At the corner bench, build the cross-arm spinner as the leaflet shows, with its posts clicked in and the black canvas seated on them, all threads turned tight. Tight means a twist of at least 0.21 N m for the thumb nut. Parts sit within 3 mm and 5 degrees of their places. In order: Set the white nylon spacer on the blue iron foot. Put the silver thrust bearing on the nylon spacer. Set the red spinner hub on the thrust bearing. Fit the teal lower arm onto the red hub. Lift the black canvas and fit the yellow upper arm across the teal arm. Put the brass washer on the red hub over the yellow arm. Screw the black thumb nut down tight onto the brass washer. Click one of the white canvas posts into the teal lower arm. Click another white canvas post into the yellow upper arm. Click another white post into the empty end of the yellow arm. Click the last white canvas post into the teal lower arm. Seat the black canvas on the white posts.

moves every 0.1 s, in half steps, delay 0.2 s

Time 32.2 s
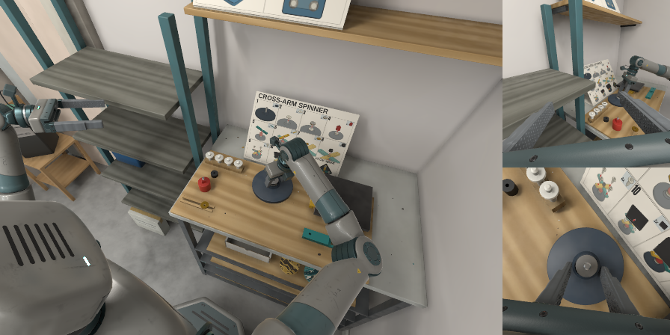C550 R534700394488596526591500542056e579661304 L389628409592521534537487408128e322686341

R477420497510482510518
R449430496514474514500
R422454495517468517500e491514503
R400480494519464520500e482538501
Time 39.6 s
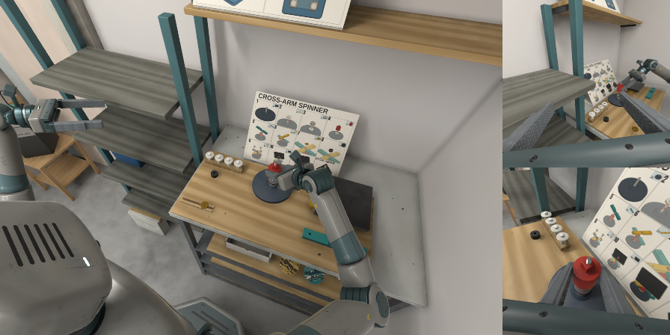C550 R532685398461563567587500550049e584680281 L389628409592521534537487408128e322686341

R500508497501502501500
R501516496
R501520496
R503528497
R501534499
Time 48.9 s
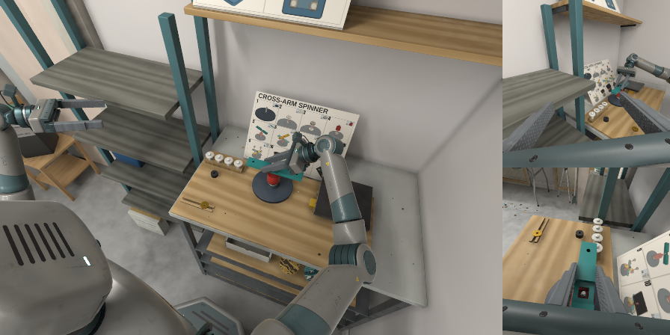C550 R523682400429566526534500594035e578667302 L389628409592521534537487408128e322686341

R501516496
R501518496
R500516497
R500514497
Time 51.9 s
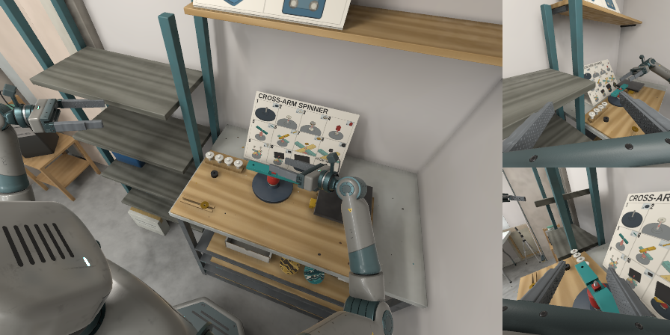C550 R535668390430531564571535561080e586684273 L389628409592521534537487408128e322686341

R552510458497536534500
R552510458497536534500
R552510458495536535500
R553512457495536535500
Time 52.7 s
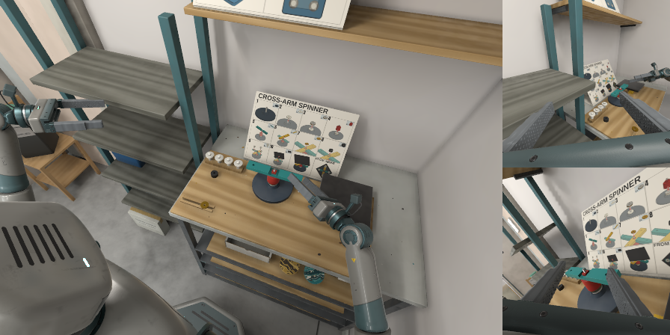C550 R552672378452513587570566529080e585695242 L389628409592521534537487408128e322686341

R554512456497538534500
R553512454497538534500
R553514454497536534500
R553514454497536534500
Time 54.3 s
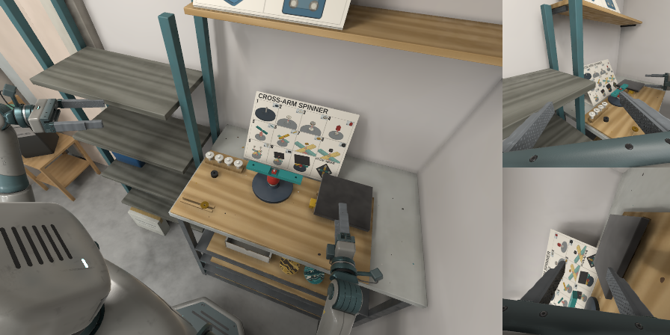C550 R586683349524514596507598484080e543724222 L389628409592521534537487408128e322686341

R511532489498514513500e462514515
hold
hold
hold
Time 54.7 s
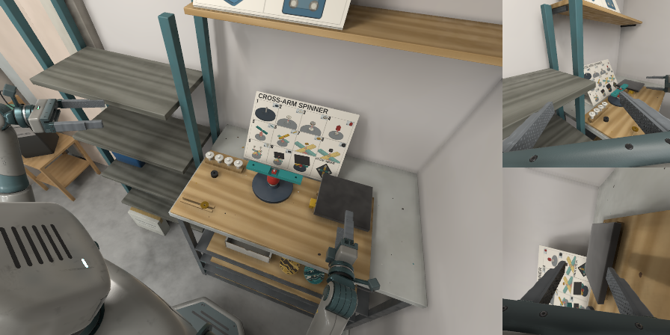C550 R590689346534519592494598482080e533728226 L389628409592521534537487408128e322686341

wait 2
R503508506
R507518513
R511530526
R514534534
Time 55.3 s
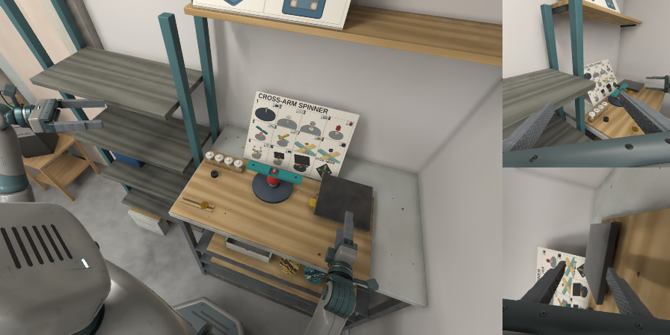C550 R590690346534519592493598482080e532729227 L389628409592521534537487408128e322686341

R516530540
R516522543
R516512540
R514508531e514496526
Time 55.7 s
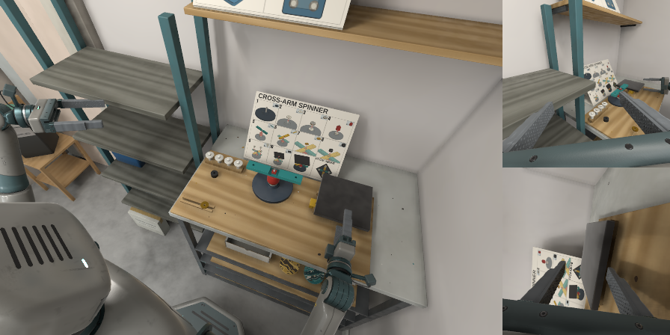C550 R592695351534519592493598482080e531729230 L389628409592521534537487408128e322686341

R510504519e512496516
R506502509e508498506
Re503500503
hold
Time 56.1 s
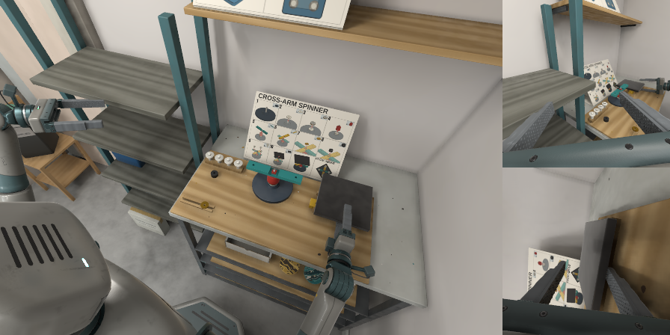C550 R594697357534519592493598482080e532729234 L389628409592521534537487408128e322686341

hold
R500498497500500500460
R500498497500500500460
R500498497500500500460
R500498497500500500460
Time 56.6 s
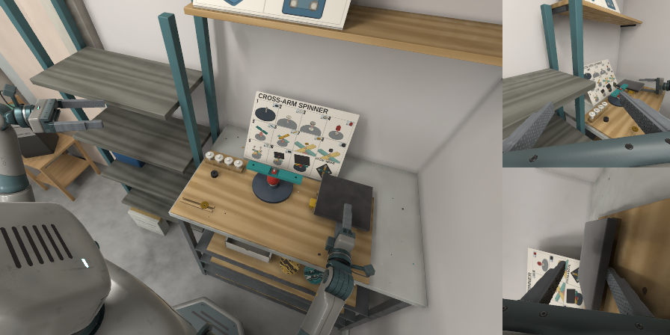C550 R595697358534519592493598482080e533729235 L389628409592521534537487408128e322686341

R500498497500500500460
hold
hold
hold
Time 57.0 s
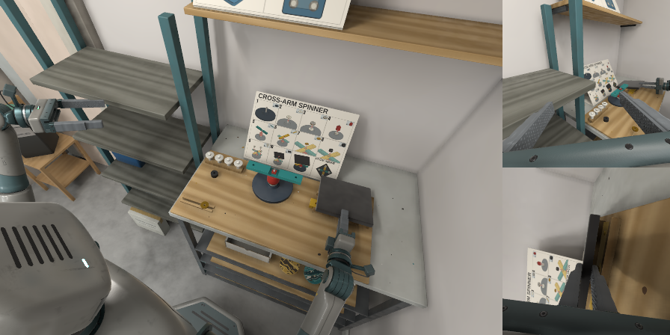C550 R594697358534519592493598482017e533729235 L389628409592521534537487408128e322686341

hold
hold
R501482499
R501462499
R501426499
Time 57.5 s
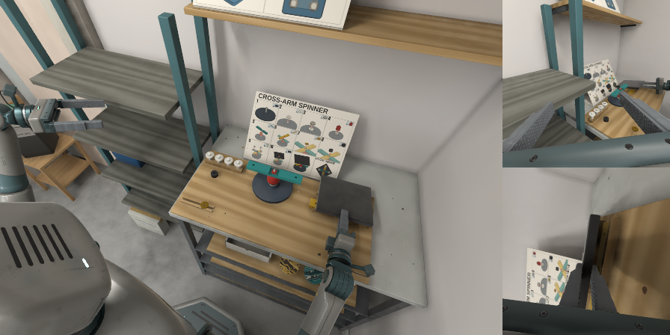C550 R594697358534520592493598481017e533729235 L389628409592521534537487408128e322686341

R501394496
R502370493e566474556
R502358487501498499500
R503356475500496500500
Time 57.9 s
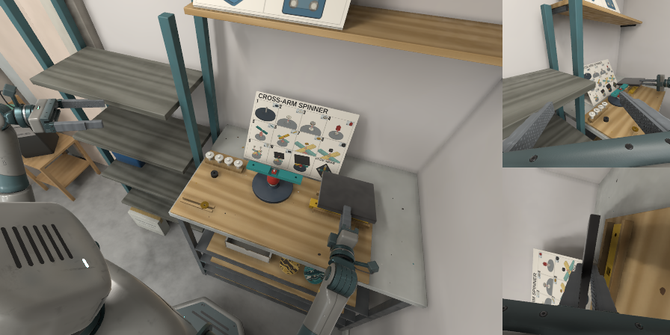C550 R595689358534520592493598481017e536728240 L389628409592521534537487408128e322686341

R508360459497494500500
R509366441496494501500
R512374427493492501500e627422505
R514380417493490501500e629412489
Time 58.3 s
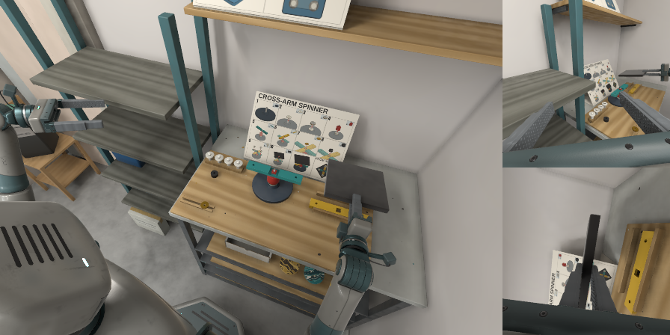C550 R595666355533521592493598480016e551721249 L389628409592521534537487408128e322686341

R516384410490490501500
R516386407490490501500
R517388406490490501500
R517388406491490503500e607382461
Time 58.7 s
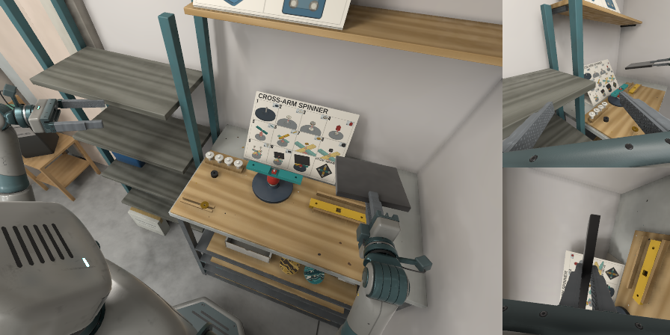C550 R597647343528526592493597475016e572708249 L389628409592521534537487408128e322686341

R517388406491490503500e603370425
R516390407491490503500e593364412
R514396411491490503500e578364391
R511414428494492503500e554390409
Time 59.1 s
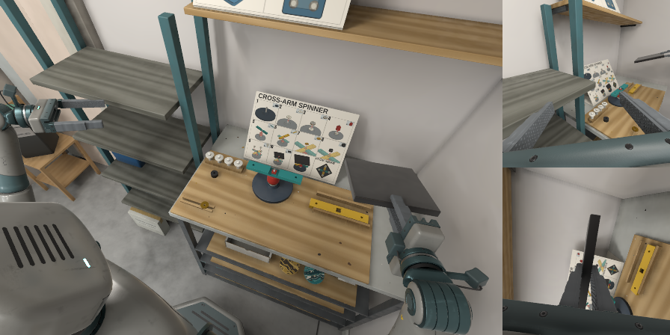C550 R600630329522532592493595469016e590689242 L389628409592521534537487408128e322686341

R509436446496494501500e534420437
R505462470
hold
R500492494
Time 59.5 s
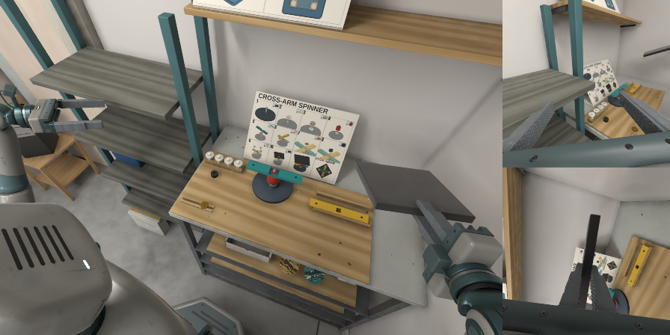C550 R602615316517537591494593463016e601668226 L389628409592521534537487408128e322686341

hold
hold
hold
L514502495500502503460
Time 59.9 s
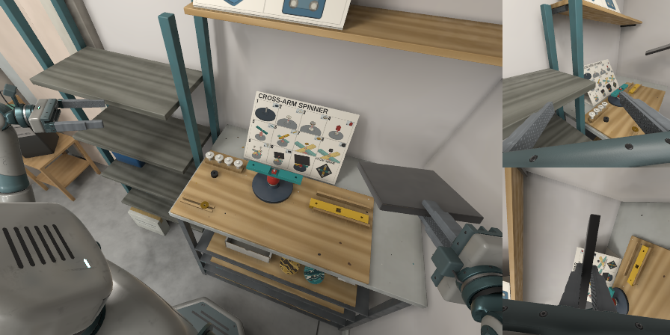C550 R602613315517537591494593463016e602667226 L389628409592521534537487408128e322686341

L536508491501504504460
L571518484501508510460
L599526479503510514472
L622532474503512517500
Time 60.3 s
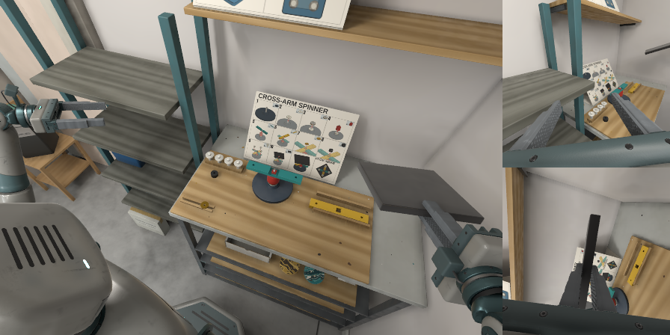C550 R602613315517537591494593463016e602667226 L391628409592522533536487408088e322685341

L633536471503514520500
L639538468503514520500
L641538467503516520500
L641538467503516520500
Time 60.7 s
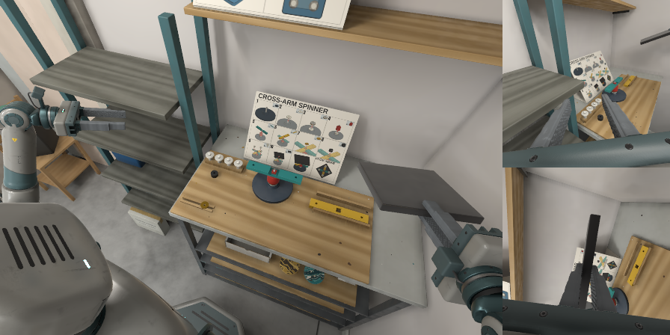C550 R602613315517537591494593463016e602667226 L409633406591529528532491406060e322683345

L639536468503516520500
L633536471504514518500e521428577
L628534471503514517500e543446584
L623534472503514517500e583482595
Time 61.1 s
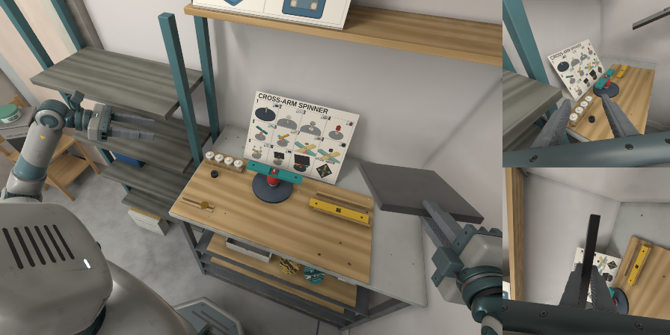C550 R602613315517537591494593463016e602667226 L432640401590540520524495403060e322673353

L628534471503514517500e616504602
L633534471503514520500e638516605
L639536471503514520500e655514600
L639534471503514520500e664512592
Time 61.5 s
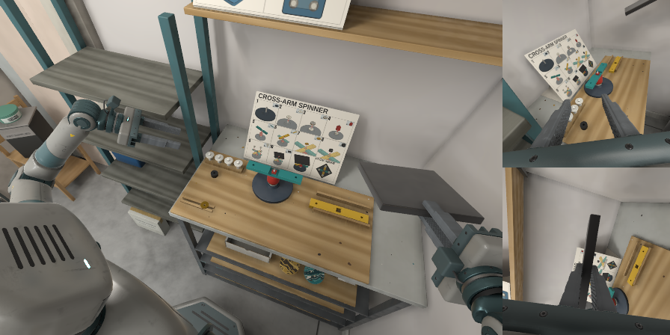C550 R602613315517537591494593463016e602667226 L452646397586548514517499401060e332667368

L641536470503516520500
L639536468504516521500
L641536470504516521500
L638536470504514521500
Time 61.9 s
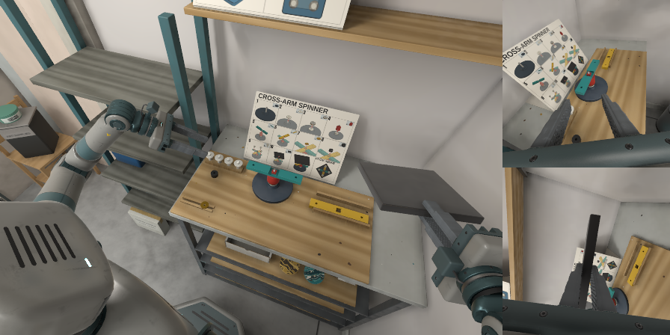C550 R603613315517537591494593463016e602667226 L477653392581559507508501400060e363670386

L638536470503514520500
L636536471503514520500
L636536471503514520500
L636536471504514521500
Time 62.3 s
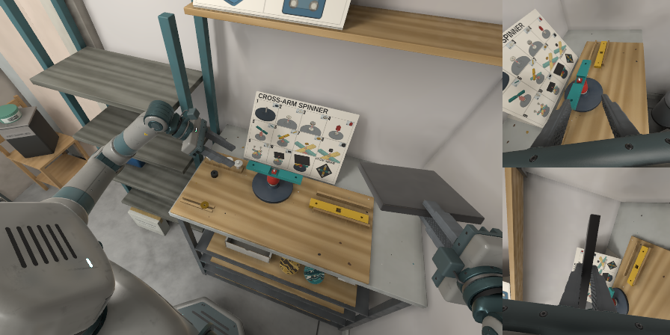C550 R603613315517537591494593463016e602667226 L497658389575567502500503400060e383669391

L636536471505514520500
L636536471504514518500
L636536471503514520500
L636534474503514520500e649468473
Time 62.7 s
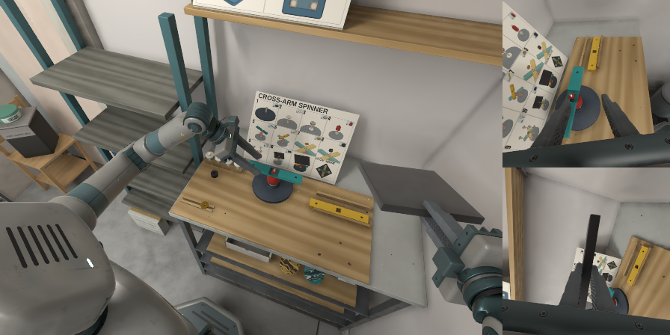C550 R603613315517537591494593463016e602667226 L519664384566575497491504400060e408665393

L636534474503514520500e649464464
L635536472504516518500
L635536472504514518500
L628544474504514518500
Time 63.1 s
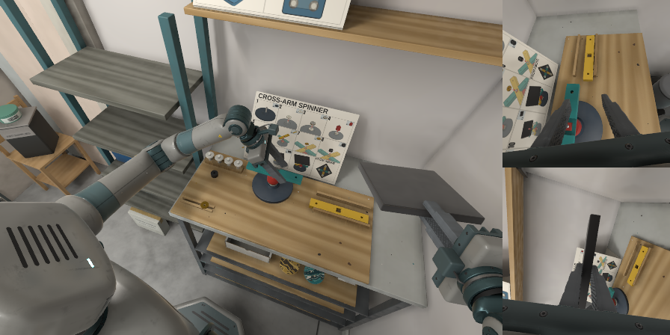C550 R603613315517537591494593463016e602667226 L541670380557582492483503402060e431660390

L621558475503514520500
L594580482503514520500
L560604487504514518500
L526606495504512516500
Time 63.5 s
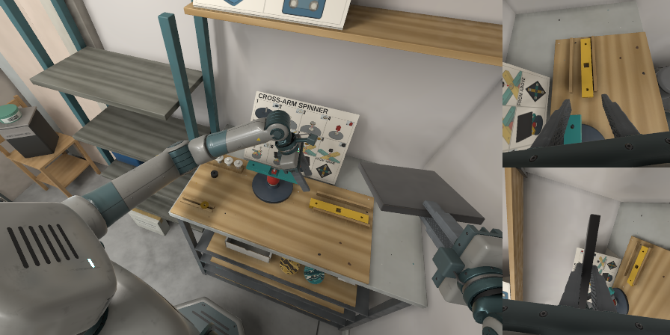C550 R603613315517537591494593463016e602667226 L563678376546588489474502404060e454652382

R494496500 L506590497
L497558500501504504500
L496530499501502501500
hold
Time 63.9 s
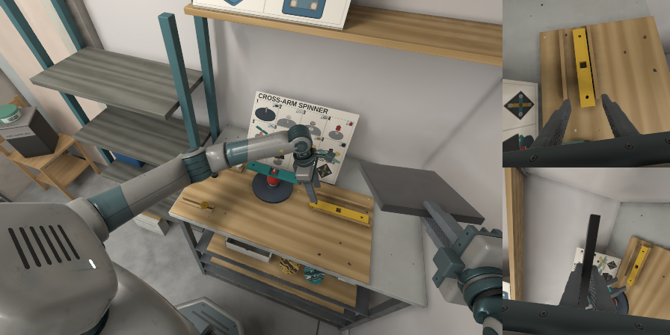C550 R603613315517537591494593463016e602667226 L571694375536592487467500406060e464652374

hold
hold
hold
hold
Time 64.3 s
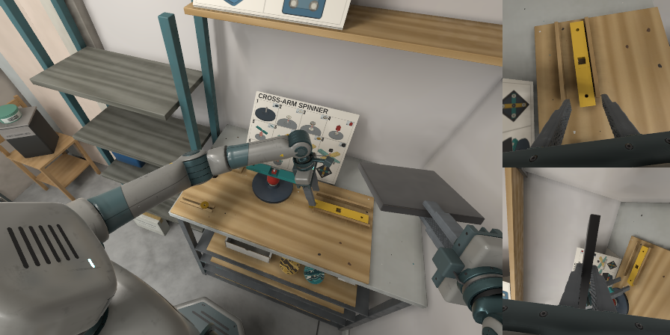C550 R603613315517537591494593463016e602667226 L571698375535593487466500406060e464654374

hold
L494494500
L493494498
hold
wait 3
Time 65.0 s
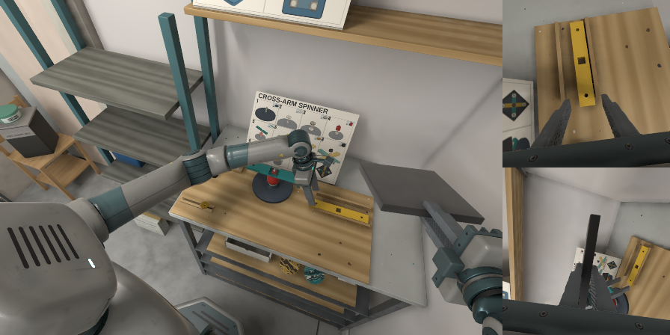C550 R603613315517537591494593463016e602667226 L570697375535593487466500406060e463654374

L501496499506498494460e499512496
L507496499514494489460
L513496499522490482460
L514494500527488476473
L514494500529488475500
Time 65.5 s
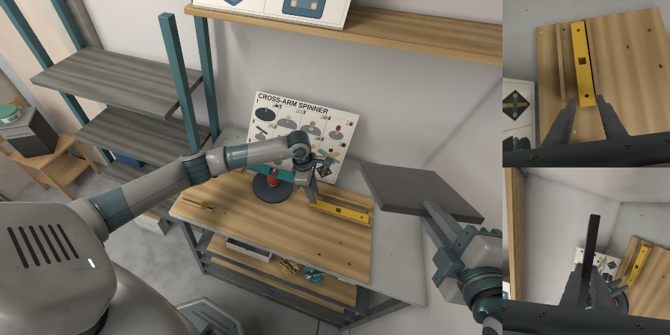C550 R603613315517537591494593463016e602667226 L571697375537592490467503406026e463655374

L516494499530488474500
L516492499530488474500
L517492497530488474500
L516492496527488476500
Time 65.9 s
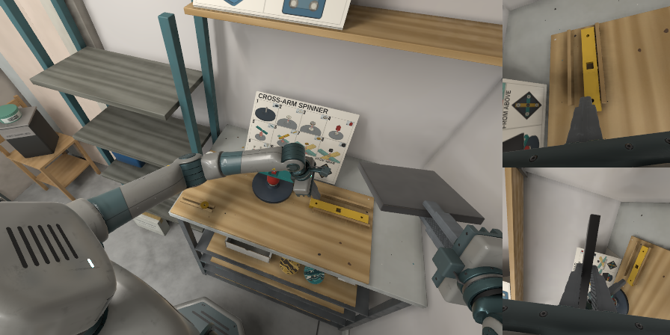C550 R603613315517537591494593463016e602667226 L573697375549587507475522406000e458660376

L511492497524490479500
L506494497516494485500
hold
hold
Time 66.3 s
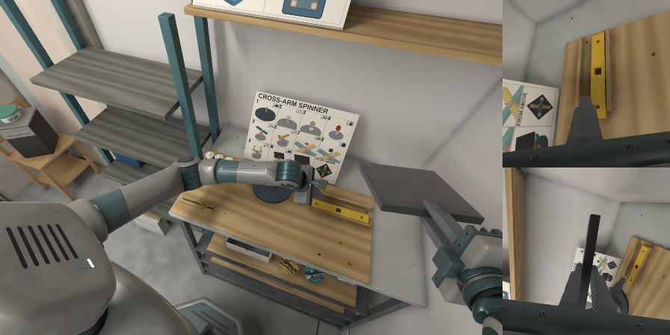C550 R603613315517537591494593463016e602667226 L576696375559578524485539409000e456665375

hold
hold
L497510500
L497524500
